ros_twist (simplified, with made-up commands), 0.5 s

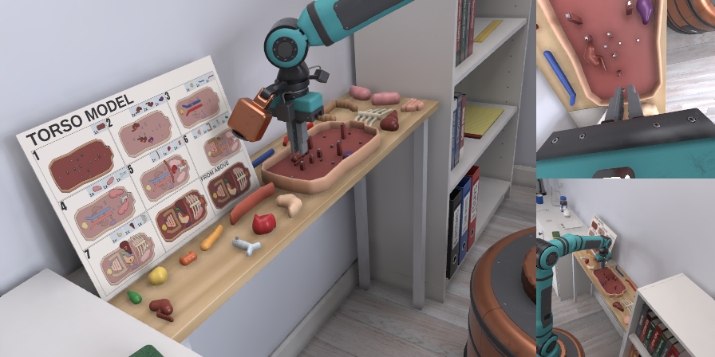R 670 72 831, 0 -1 -100, -94 35 0, 9. Camera 411 1032 1292, 29 -83 -47, -96 -26 -13

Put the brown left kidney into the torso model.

twist: {linear: {x: -0.011, y: 0.171, z: 0.000}, angular: {x: 0.01, y: 0.00, z: -1.21}}
gripper: {position: 0.032}
